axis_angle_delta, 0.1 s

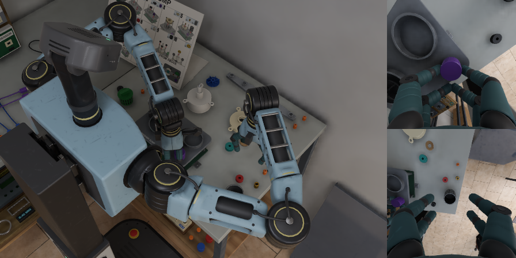R 379 -261 225, 0 0 -100, 18 -98 0, 62, tips 18 -39 131, 19 39 131, -19 38 131, -19 -39 131. L 268 -45 97, 1 0 -100, -67 -74 -1, 27, tips 18 21 130, 19 -22 130, -19 -5 125, -19 5 125. Base. Camera -216 -598 1230, 43 41 -81, 69 -72 0

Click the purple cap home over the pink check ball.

right position: 0.1 0.0 0.0; rotation: 0.41 0.91 -0.09 0.1; gripper: 6.2; thumb: 0.0 0.0 0.0; index: 0.0 0.0 0.0; middle: 0.0 -0.1 0.0; ring: 0.0 0.0 0.0
left position: 0.0 0.0 -1.4; rotation: 0.60 0.80 -0.04 0.6; gripper: 1.2; thumb: 0.0 -2.6 -1.2; index: 0.0 4.0 -2.2; middle: 0.0 2.0 -1.3; ring: 0.0 -2.0 -1.3
base: 0.0 0.0 0.0
